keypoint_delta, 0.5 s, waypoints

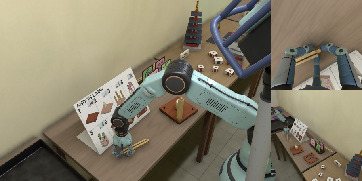R -82 1087 833, 0 100 0, -88 1 48, 29, tips 0 -22 147, 20 11 147, -20 12 147. Base. Camera 1104, -1 63 77, 100 2 0

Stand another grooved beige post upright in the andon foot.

R501500500482501510517500491t500504499i495497498m505497498 B500500500
